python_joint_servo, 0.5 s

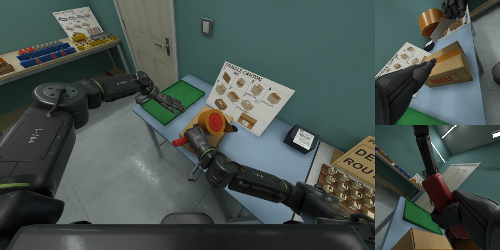R joints 22 35 -65 138 -24 -63 57, 413 1 1088, 57 27 -78, 69 36 63, 0, tips 13 37 102, 18 40 105, 4 34 101, -10 37 99, -22 51 91. L joints 87 23 -114 52 -31 60 93, 598 98 1028, -3 -6 -100, 7 100 -6, 22, tips 47 -88 62, 23 -121 81, 3 -124 90, -15 -120 85, -34 -103 72. Torso joints 866. Base. Head 0 52. Camera 131 0 1529, 61 0 -79, 0 -100 0
right.servo_j([0.389, 0.616, -1.137, 2.416, -0.427, -1.100, 0.992])
right.gripper.move(0.000)
right.move_thumb(0.013, 0.037, 0.102)
right.move_index(0.018, 0.040, 0.105)
right.move_middle(0.004, 0.034, 0.101)
right.move_ring(-0.010, 0.037, 0.099)
right.move_little(-0.022, 0.051, 0.091)
left.servo_j([1.521, 0.398, -1.995, 0.910, -0.549, 1.049, 1.629])
left.gripper.move(0.022)
left.move_thumb(0.047, -0.088, 0.062)
left.move_index(0.023, -0.121, 0.081)
left.move_middle(0.003, -0.124, 0.090)
left.move_ring(-0.015, -0.120, 0.085)
left.move_little(-0.034, -0.103, 0.072)
torso.move(0.866)
base.move(0.000, 0.000, 0.000)
head.move(-0.001, 0.909)

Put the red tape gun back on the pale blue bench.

right.servo_j([0.557, 1.109, -1.062, 2.443, 0.254, -0.951, 0.683])
right.move_thumb(0.016, 0.066, 0.084)
right.move_index(0.014, 0.015, 0.088)
right.move_middle(0.004, 0.031, 0.099)
right.move_little(-0.024, 0.050, 0.091)
left.servo_j([1.523, 0.400, -1.996, 0.914, -0.552, 1.048, 1.629])
left.gripper.move(0.025)
left.move_thumb(0.047, -0.087, 0.062)
left.move_index(0.023, -0.120, 0.082)
left.move_middle(0.003, -0.128, 0.086)
left.move_ring(-0.015, -0.122, 0.081)
head.move(0.001, 0.909)
